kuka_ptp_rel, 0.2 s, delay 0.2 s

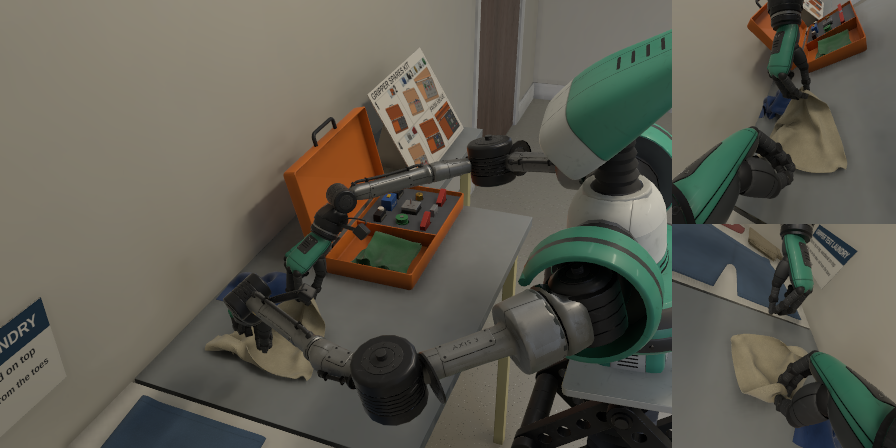R joints 81 23 -82 66 88 -51 -19, 616 -10 886, -1 0 -100, 54 84 0, 0, tips 16 42 122, 23 57 125, 6 57 124, -10 43 56, -22 41 51. L joints 79 43 -76 71 98 -55 -35, 618 177 900, 0 -1 -100, -57 82 -1, 0, tips 15 -43 124, 24 -51 125, 6 -52 125, -10 -41 65, -21 -39 59. Torso joints 260. Base. Camera -39 1122 1838, 39 -76 -51, -90 -42 -6

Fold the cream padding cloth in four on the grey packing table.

R: PTP_REL {A1 0.01, A2 0.03, A3 -0.01, A4 0.06, A5 -0.02, A6 0.00, A7 0.04}
R: GRIP(0.0)
L: PTP_REL {A1 -0.27, A2 1.05, A3 -1.16, A4 3.04, A5 -3.30, A6 2.59, A7 6.58}
L: GRIP(24.8)
L: SET_thumb({thumb_x -1.6, thumb_y 30.6, thumb_z 4.6})
L: SET_index({index_x 2.7, index_y -24.7, index_z 2.3})
L: SET_middle({middle_x 1.1, middle_y -25.1, middle_z 2.7})
L: SET_ring({ring_x 0.1, ring_y 0.0, ring_z 1.5})
L: SET_little({little_x -0.1, little_y 0.3, little_z 1.5})
